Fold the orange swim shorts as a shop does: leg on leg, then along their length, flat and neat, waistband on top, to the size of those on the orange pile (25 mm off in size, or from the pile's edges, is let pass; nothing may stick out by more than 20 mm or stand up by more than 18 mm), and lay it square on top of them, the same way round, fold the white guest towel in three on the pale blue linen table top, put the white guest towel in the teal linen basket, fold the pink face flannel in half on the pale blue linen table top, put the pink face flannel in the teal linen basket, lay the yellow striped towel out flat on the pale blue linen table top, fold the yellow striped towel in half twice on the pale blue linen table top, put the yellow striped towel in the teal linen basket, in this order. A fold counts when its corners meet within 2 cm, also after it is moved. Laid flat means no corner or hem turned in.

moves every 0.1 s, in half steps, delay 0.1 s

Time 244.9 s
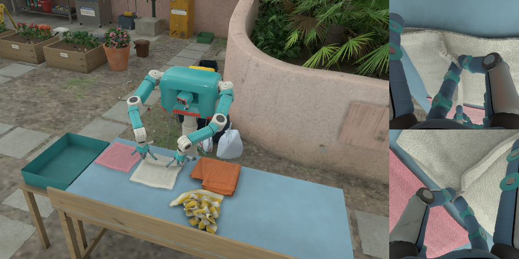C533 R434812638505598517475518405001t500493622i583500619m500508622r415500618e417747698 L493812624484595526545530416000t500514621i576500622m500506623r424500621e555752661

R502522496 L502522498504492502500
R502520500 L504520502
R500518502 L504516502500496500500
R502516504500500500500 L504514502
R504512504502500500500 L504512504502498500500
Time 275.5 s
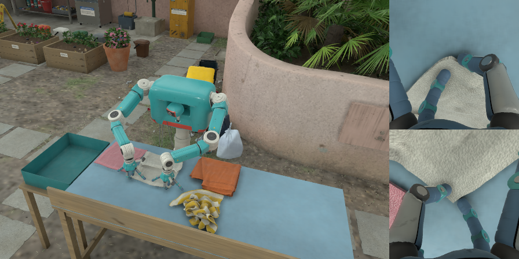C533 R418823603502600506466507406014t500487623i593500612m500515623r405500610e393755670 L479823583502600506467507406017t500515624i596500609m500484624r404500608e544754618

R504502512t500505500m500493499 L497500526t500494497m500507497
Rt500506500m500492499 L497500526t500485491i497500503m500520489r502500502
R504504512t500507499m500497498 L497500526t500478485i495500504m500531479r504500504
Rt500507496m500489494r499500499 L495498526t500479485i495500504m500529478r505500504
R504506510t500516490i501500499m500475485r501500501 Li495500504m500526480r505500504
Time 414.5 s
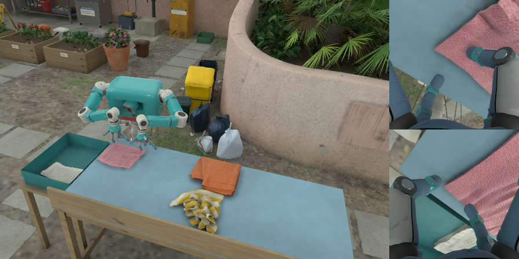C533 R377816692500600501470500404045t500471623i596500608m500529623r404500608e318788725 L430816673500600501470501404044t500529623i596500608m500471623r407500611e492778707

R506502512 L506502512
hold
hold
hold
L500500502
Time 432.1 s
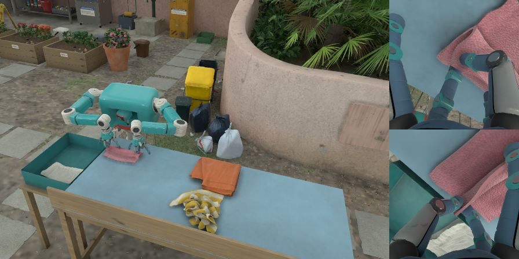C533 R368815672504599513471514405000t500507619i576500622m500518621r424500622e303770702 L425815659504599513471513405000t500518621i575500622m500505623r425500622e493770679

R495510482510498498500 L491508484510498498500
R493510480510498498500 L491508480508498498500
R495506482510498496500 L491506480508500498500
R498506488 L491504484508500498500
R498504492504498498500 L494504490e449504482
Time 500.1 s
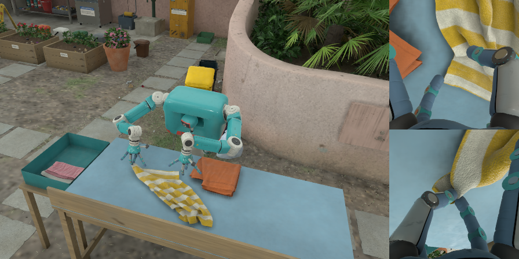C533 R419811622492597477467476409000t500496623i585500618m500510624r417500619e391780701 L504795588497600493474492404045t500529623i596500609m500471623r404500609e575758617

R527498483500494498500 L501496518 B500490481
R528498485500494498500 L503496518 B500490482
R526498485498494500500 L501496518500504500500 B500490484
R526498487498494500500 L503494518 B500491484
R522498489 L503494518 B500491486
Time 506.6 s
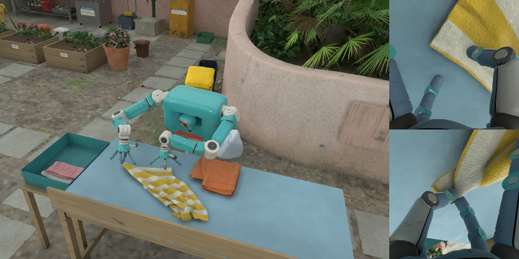C533 R401813625492596474473473408000t500496623i585500618m500510624r417500619e387778713 L472819626500600494506494400045t500529623i596500609m500471623r404500609e545772624

L502518506
L502516504
L500512504
L500506506
hold
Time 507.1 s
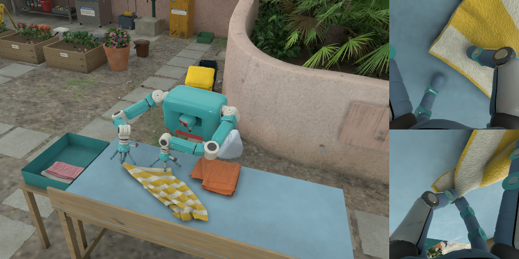C533 R401812625492596474473473408000t500496623i585500618m500510624r417500619e387778713 L472823626501600494506494400045t500529623i596500609m500471623r404500609e545774625

hold
L502502504498500500500t500495500m500504500
L502502500496500500500
L502502498t500495500
L502502498498500500500t500495500m500504500
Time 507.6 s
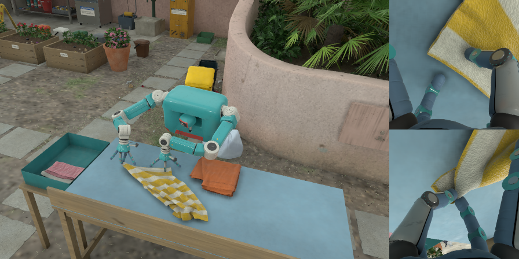C533 R401812625492596474473473408000t500496623i585500618m500510624r417500619e387778713 L472822625500600492506492401038t500525623i596500609m500474623r404500609e545774624

L504502498496500500500t500495500m500504501
L504502498t500495500
L502502498496500498500t500495500m500504500
L502504498496500498500t500495500m500505500
L502504498494500498500t500495500m500505500
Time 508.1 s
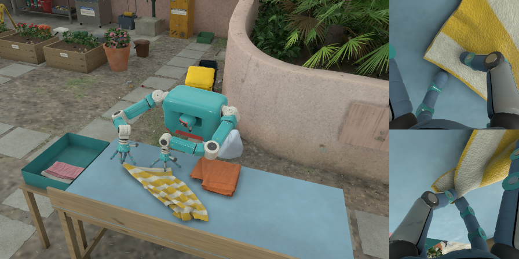C533 R401812625492596474473473408000t500496623i585500618m500510624r417500619e387778713 L472822624500599489506489401026t500518623i596500609m500479623r404500609e546773624

L504502498494500500500t500495500m500504500
L504502498492500500500t500495500m500504501
L504500498492500498500t500495500m500504500
L502500498490498498500t500495500m500504500
L502500500488498498500t500495500m500505500
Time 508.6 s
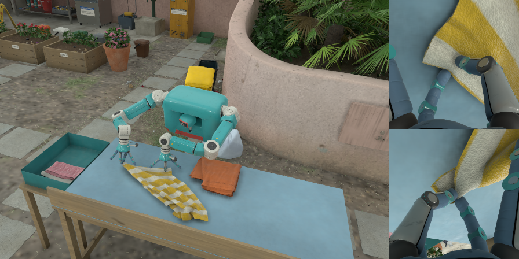C533 R401812625492596474473473408000t500496623i585500618m500510624r417500619e387778713 L473822622501599483506483402013t500510623i596500609m500484623r404500609e545772624

Lt500495500m500505500
Lt500494500m500506500
Lt500494499m500507499
Lt500493499m500508499
Lt500493499m500508499
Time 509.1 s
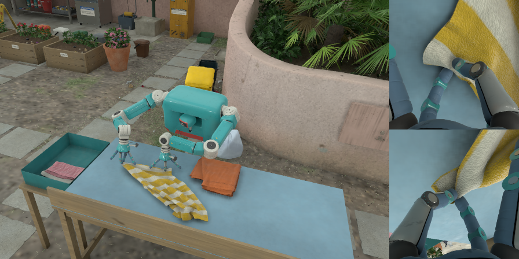C533 R401813625492596474473473408000t500496623i585500618m500510624r417500619e387778713 L473822621501598478507478403004t500505625i596500609m500488625r404500609e545772624

Lt500492496m500510495
Lt500481489i498500502m500524485r504500503
Lt500473481i495500504m500535473r505500504
Lt500472478i493500505m500537469r505500504
Li494500504m500537470r505500504
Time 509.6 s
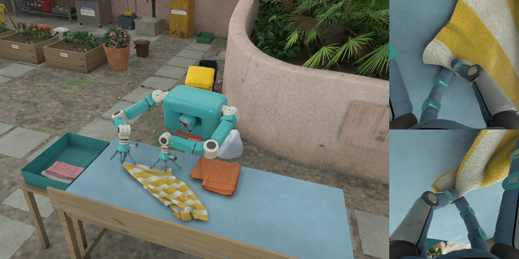C533 R401813625492596474473473408000t500496623i585500618m500510624r417500619e387778713 L473822621501598478507478403001t500504625i593500612m500489625r408500611e545772624

L502502506500502500500i495500504r505500504
R508496506496496500500 L502498504498502500500i494500504r506500504
L502494504496504500500r506500504
R506496508496494500500 L500488504496504500500i494500503r506500504
R506494508496494500500 L500484502496506500500i494500503r506500503
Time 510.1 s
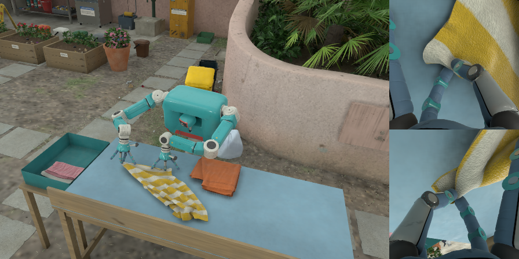C533 R401812626492596473474471408000t500496623i585500618m500510624r417500619e387778713 L473821621501597476505476403001t500504625i584500618m500490625r415500617e545771624

R508492508494492500500 L500478502494508498500i494500503r506500503
R508490508494492500500 L502476502492508498500i494500503r505500503
R506488508494492500500 L500472500492508500500r505500502
R506484506494492500500 L500468498492510500500
R506480506494490500500 L500464496492512500500
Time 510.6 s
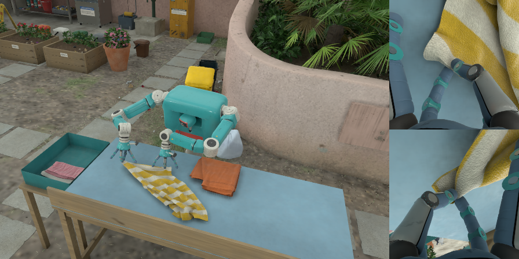C533 R402810627493595468481467407000t500497623i585500618m500510624r417500619e386778716 L472814619499595470498470405001t500504625i576500622m500490625r424500621e545767623

R504478506492490500500 L500458496490512500500
R504476504492492502500 L500456494490512500500
R504474504492494502500 L498454492490510500500
R504466500490498500500 L500452490490508500500
R506458498488502500500 L500446490488506502500
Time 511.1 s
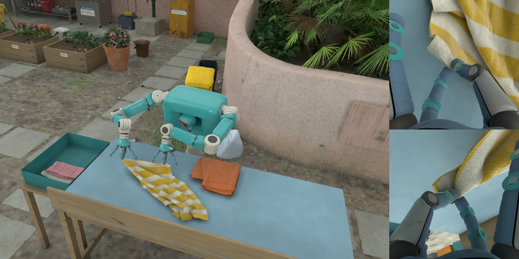C533 R402804627494592462488461409000t500497623i585500618m500510624r417500619e384776718 L472802616495592462489461409001t500504625i575500622m500490625r425500622e545760621

R508448496486504502500 L502442486486506502500
R508440494486506502500 L503440484488506502500
R508436492488506502500 L505438482488506502500
R510432490488506500500 L505438480488506502500
R512430490486506500500 L505438480488506502500t500472479
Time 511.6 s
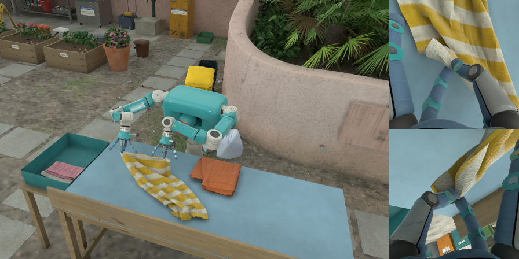C533 R404789624490587452485451414000t500497623i585500618m500510624r417500619e383772716 L472786609490587451485450415001t500504625i575500622m500490625r425500622e547750619

R510432490486506502500 L505440480488504502500
R508436488488506502500 L505444480488504502500
R510442488488504500500 L503446480488506502500
R508446488488504500500 L501448480490504502500
R506450488490502500500 L501452480492502502500
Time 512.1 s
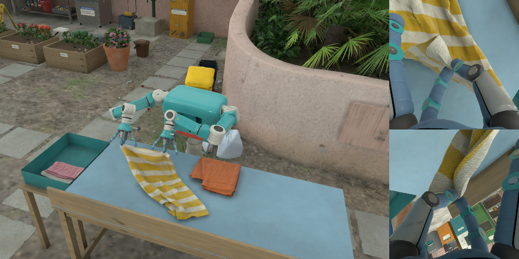C533 R406771619486581442482441422000t500497623i585500618m500510624r417500619e384765711 L473770602486580442482440422001t500504625i575500622m500490625r425500622e550740618

R506452486492502502500 L501454482492502502500
R508452486494502502500 L501454482494502502500
R508452486492502500500 L501454480494504502500
R508454486492502500500 L501456480494504502500
R505454484492502500500 L501456480492502502500
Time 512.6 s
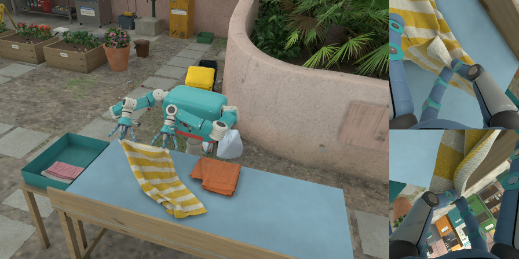C533 R406758614484576437481435427000t500497623i585500618m500510625r417500619e386759705 L473757594483576437481435426001t500504625i575500622m500490625r425500622e553733619

R505456482492502500500 L501458482492502502500
R505456482492504502500 L499460482494502502500
R505458482492502502500 L499460480494502502500
R505462482492502500500 L501464482494504502500
R503466484494502500500 L499468484494504502500
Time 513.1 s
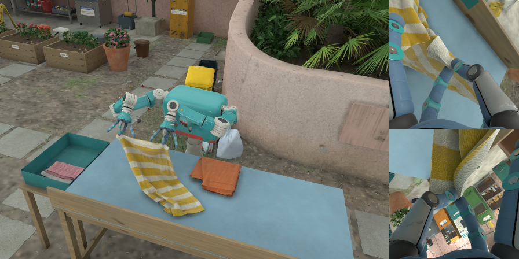C533 R407747608481571432481430431000t500497623i585500618m500510625r417500619e389752700 L473745587481571433481430431001t500504625i575500622m500490625r425500622e554727619

R504470486494502500500 L500472486496502502500
R506474486494500500500 L500476488496502502500
R506478488496500500500 L500480492496502502500
R506480492496500500500 L500484494496502502500
R504484494496500500500 L500486496
